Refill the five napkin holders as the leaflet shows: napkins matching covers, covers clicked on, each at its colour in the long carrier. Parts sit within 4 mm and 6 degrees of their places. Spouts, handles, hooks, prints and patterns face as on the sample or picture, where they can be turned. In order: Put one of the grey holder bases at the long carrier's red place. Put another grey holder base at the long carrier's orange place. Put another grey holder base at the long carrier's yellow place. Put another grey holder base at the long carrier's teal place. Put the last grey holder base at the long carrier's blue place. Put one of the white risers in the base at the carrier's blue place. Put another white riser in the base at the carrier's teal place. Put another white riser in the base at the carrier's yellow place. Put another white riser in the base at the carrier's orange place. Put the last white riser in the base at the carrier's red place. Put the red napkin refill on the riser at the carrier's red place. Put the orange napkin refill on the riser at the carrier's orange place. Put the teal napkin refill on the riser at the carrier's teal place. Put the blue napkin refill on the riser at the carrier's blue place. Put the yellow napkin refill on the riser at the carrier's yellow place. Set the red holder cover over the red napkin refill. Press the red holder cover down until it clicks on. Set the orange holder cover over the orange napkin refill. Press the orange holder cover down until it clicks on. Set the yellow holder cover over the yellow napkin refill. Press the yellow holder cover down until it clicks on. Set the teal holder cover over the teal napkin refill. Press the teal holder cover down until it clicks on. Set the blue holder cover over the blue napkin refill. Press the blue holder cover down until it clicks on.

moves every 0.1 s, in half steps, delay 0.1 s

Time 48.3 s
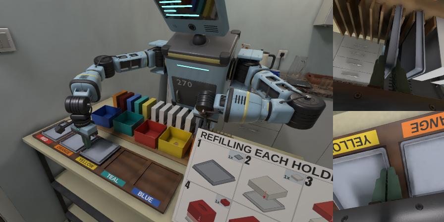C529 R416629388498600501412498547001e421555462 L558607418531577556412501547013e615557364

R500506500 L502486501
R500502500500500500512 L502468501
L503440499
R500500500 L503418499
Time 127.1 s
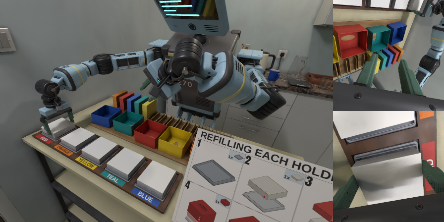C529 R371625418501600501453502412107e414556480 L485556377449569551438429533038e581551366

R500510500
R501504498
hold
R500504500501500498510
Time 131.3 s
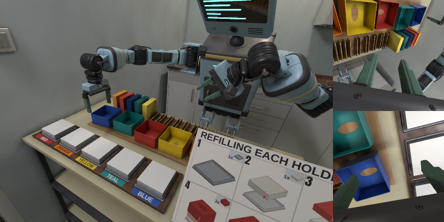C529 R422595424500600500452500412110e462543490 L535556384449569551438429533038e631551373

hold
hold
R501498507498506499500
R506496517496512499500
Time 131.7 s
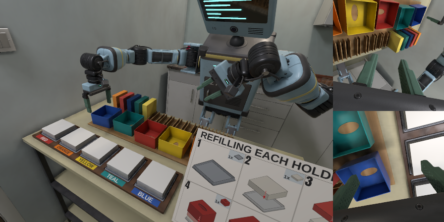C529 R422595425500600500452500412110e463543490 L536556384449569551438429533038e631551373

R513492533491520496500
R516490545486528497460
R518488552486534497460
R519486555487536495460
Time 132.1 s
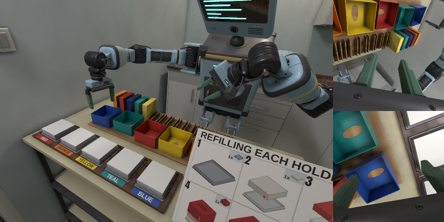C529 R424594431501600494440496420107e460544502 L536556384449569551438429533038e631551373

R521486556485536494460
R521486556485536494464
R521488556485538494500
R519488555485538494500
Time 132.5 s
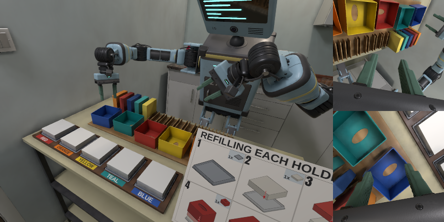C529 R429591443501598483421490440049e460545522 L536556384449569551438429533038e631551373

R517490554485536494500
R517494554487536495500
R519498555487536495500
R519502555484536496500
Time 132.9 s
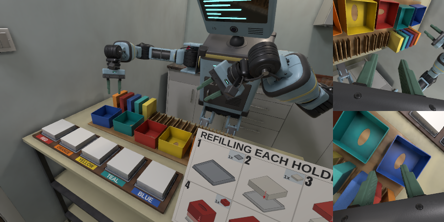C529 R433589454498596472407488465042e464546540 L536556384449569551438429533038e631551373

R516506556484536496500
R516508556485536494500
R516506556485536494500e544510572
R516506556485536494500e548514567
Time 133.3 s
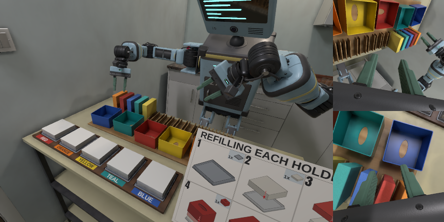C529 R437590466492592462401489493042e472546557 L536556384449569551438429533038e631551373

R516506556484536496500
R516508556486536497500
R515510549487534495500
R511510537487532495500
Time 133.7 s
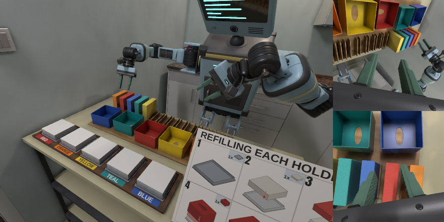C529 R440592479484588455403493521042e484548572 L536556384449569551438429533038e631551373

R504514521487530495500
R499514508489526496500
R499512502494518498500
R500506500498508499500
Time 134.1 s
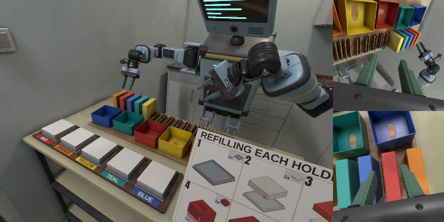C529 R442594484476584452410499543042e491549578 L536556384449569551438429533038e631551373

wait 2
R500500500500500500500
hold
R500502500
R499514502e502510501
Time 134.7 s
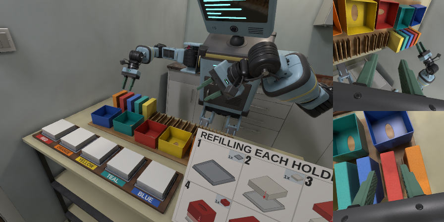C529 R442595484475584452411500546042e492549578 L536556384449569551438429533038e631551373

R499530502498500499500
R500540500
R500542500
R500536500
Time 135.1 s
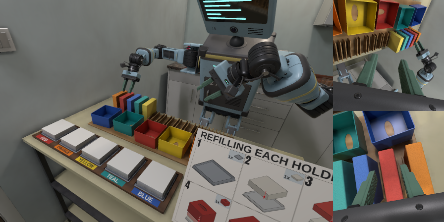C529 R442601484475584451411501546042e492550578 L536556384449569551438429533038e631551373

R500528500
R500516500
R500506500
hold
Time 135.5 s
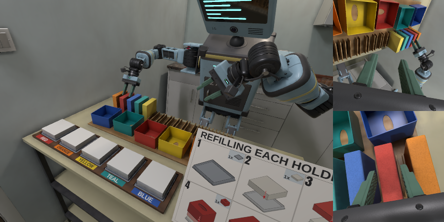C529 R442607484475584451411501546042e492550578 L536556384449569551438429533038e631551373

R500500500501500498483
hold
hold
hold
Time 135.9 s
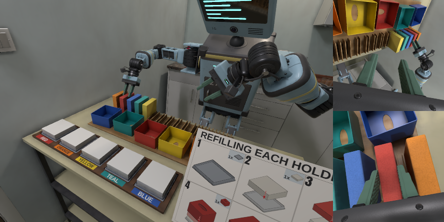C529 R442607484476584451411501546030e491550578 L536556384449569551438429533038e631551373

R500498500
R500486500
R500468500500500500496
R500442500e505506504
